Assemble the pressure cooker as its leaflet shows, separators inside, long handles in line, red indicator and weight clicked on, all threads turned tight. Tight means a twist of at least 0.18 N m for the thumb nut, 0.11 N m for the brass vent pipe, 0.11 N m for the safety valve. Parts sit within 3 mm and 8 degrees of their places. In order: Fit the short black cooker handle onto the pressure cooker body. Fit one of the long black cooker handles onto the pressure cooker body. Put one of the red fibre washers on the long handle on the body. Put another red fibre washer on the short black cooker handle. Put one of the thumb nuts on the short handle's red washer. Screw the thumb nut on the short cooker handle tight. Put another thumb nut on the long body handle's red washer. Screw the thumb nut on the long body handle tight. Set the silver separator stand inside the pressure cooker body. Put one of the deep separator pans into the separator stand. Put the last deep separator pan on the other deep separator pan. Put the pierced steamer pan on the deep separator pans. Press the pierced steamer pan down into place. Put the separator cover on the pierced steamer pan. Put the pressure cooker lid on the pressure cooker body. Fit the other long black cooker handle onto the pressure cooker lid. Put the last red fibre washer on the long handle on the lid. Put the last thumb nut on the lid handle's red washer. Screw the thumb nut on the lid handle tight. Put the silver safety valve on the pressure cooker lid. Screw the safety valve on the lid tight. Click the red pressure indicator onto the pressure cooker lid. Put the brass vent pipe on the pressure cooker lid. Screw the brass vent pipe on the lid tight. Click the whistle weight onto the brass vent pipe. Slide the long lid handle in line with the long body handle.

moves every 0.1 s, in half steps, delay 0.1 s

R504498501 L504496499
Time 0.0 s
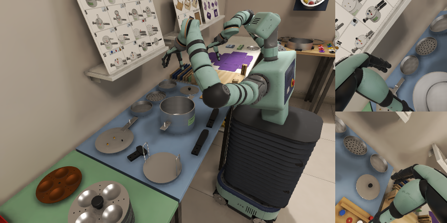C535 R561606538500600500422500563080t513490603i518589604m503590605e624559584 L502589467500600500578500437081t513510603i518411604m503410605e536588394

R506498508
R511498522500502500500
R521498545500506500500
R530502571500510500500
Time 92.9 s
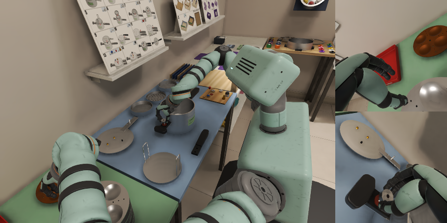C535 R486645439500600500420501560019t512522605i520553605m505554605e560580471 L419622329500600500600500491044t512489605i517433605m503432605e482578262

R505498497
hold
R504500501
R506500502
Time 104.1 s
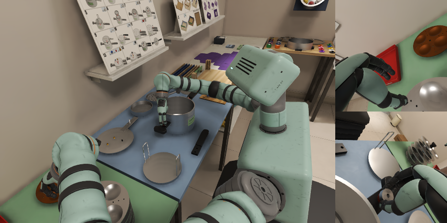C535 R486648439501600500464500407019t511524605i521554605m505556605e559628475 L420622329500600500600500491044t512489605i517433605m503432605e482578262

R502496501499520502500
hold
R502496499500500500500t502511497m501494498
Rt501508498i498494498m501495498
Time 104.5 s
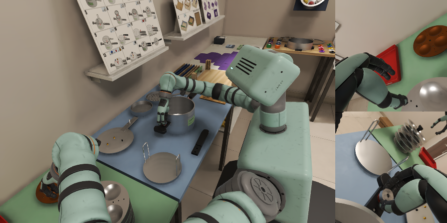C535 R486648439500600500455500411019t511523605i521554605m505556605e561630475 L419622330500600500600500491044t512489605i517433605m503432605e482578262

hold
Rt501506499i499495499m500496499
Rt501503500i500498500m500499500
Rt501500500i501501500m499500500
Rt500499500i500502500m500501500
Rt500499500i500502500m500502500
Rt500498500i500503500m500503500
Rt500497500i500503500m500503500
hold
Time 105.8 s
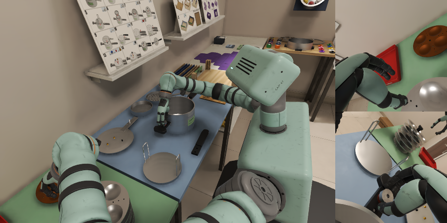C535 R487647439500600500462500407028t512519605i520559606m505560605e560629475 L420622330500600500600500491044t512489605i517433605m503432605e482578262

R502484501500414500500m500505501
R501480498499396502500m500503500
R500480500499394502500
R502486501500394500500
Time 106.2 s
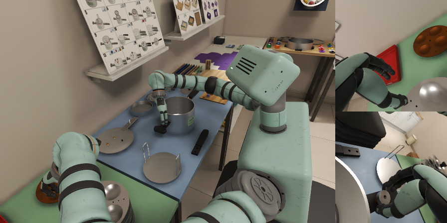C535 R486645439500600499529499404037t512514605i520564606m505564606e547613470 L419622330500600500600500491044t512489605i517433605m503432605e482578262

R502492499502394501500
R502494499501392502500
R502494501501394502500
R502496501502394501500
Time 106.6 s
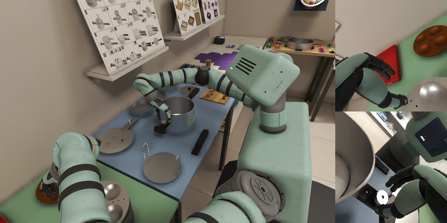C535 R486644439499600499590500456037t512514605i520564606m505564605e535595457 L419622329500600500600500491044t512489605i517433605m503432605e482578262

R504496501502392501500
R506496502502392501500
R506498502504392501500
R503498503502392501500
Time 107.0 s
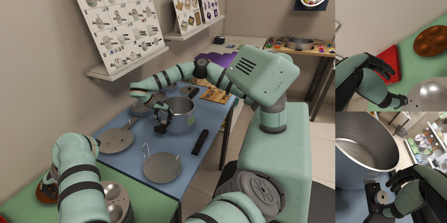C535 R486644439500600499593500536037t512514605i520564606m505564605e532582448 L419622329500600500600500491044t512489605i517433605m503432605e482578262

R503498503500392500500
R504498501499394502500
R502496499499394502500
R502496501499394502500
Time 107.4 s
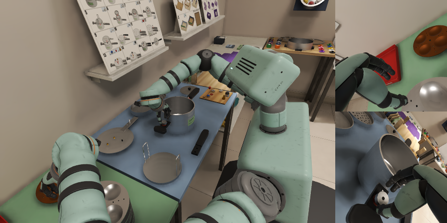C535 R486644439500600499526500597037t512514605i520564606m505564605e538575451 L419622329500600500600500491044t512489605i517433605m503432605e482578262

R502498501499394502500
R502504501499396502500e550502551
R504512501499396502500
R504514501499394502500
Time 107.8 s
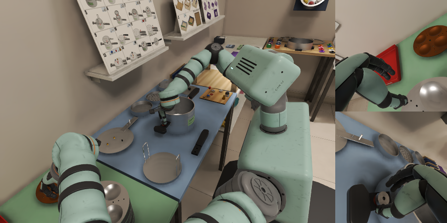C535 R486646439500600500456500590037t512514605i520564606m505564605e550573462 L419622329500600500600500491044t512489605i517433605m503432605e482578262

R502512501498402501500t500505500i500496500m500497500
R504506501498440501500t500507500i500494500m500495500
R503502503m500495500
Rt500506500i500494500m500495500
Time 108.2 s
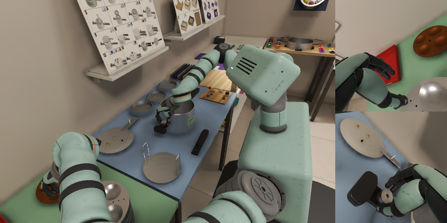C535 R486648439500600500419500559027t512520605i520559606m505560605e559577470 L420622330500600500600500491044t512489605i517433605m503432605e482578262

R500498500500502500500t500506500i500494500m500495500
Rt500501500i500494500m500495500
Ri500494500m500495500
Rt501500499i500499499m500494499
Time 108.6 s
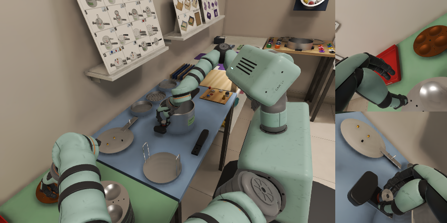C535 R486648439500600500420500560022t512520605i520554606m505555606e559577469 L419622329500600500600500491044t512489605i517433605m503432605e481578262

Rm500494499
Rt501509498i500496499m500499499
Rt501513498i499494499m500498499
Rt501514497i499493499
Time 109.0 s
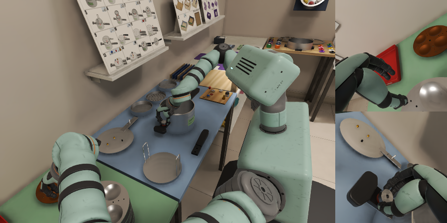C535 R486648439500600500420500560020t512521605i520553606m505554605e559577470 L419622330500600500600500491044t512489605i517433605m503432605e482578262

R502496501500506500500t501512497m500496498
R502498501500544500500
R502500501500586500500t502511498
R502498501501604498500i499493498
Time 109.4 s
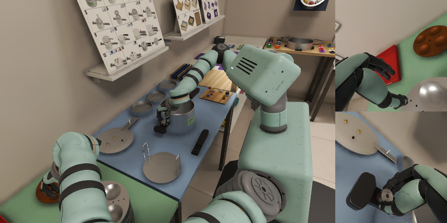C535 R486648439500600499444500583019t511522605i520553606m505553605e552575465 L420622330500600500600500491044t512489605i517433605m503432605e482578262

R502498501501608498500t503513497
R502498501502610501500t503515496m500495498
R504498501502610501500i499492498
R504498501501608498500t504515496
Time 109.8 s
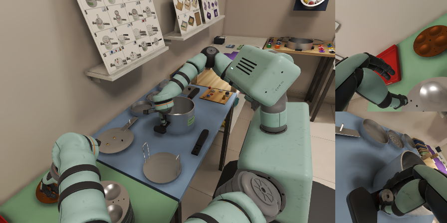C535 R486648439500600499523501597018t511522605i521553606m505553605e539576453 L419622329500600500600500491044t512489605i517433605m503432605e481578262

R502498501501608498500e459532468
R502498499500608500500i498492497
R504498499500606500500
R504498501500606500500
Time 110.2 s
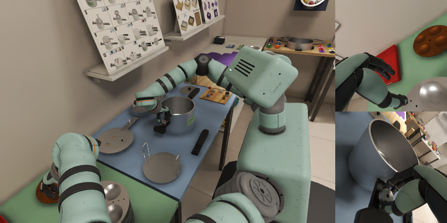C535 R486648439500600499592500539018t511522605i521553606m505554605e532583448 L419622330500600500600500491044t512489605i517433605m503432605e481579262

R504498501500608500500
R504498499501606498500e501554525
R504498501501606498500
R504498501500606500500
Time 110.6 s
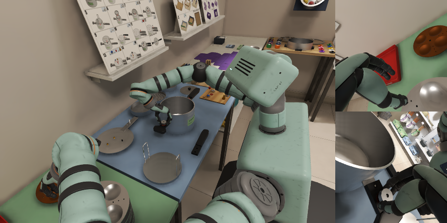C535 R486648439500600500595500469018t511522605i521553606m505554605e533594454 L419622329500600500600500491044t512489605i517433605m503432605e482578262

R506498500500606500500
R506498500500606500500t504514496
R506498502499606502500e562582561
R504498501498608501500
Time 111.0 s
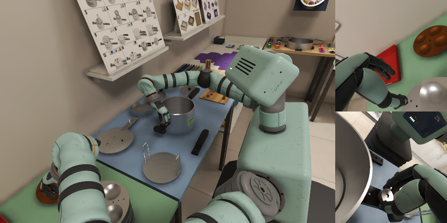C535 R486648439500600501542501409019t511522605i521553606m505553605e545609468 L419622329500600500600500491044t512489605i517433605m503432605e482579262

R504498501498608501500
R504496501500608500500
R504496499499600502500
R504496499499562504500
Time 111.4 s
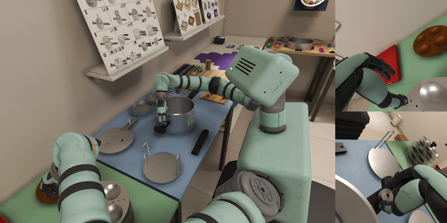C535 R486648439501600500464501407018t512522604i521553606m505554605e560622477 L419622329500600500600500491044t512489605i517433605m503432605e482579262

hold
hold
hold
R502496501500500500500t502507499i499495499m500497499
